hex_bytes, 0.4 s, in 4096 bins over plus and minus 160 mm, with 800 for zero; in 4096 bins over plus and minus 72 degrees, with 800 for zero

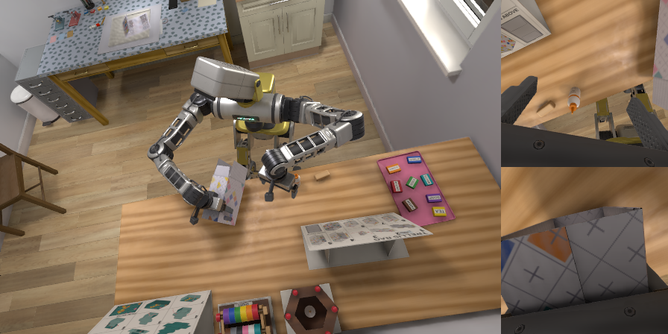R -295 1069 336, 25 97 3, -93 23 30, 80. L -43 907 353, 0 100 0, -86 0 50, 110. Base. Camera 1178, -14 89 44, 99 16 0

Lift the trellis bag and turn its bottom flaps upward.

77C78E7C99C76CCA1C4A2800800800800800800004800800800
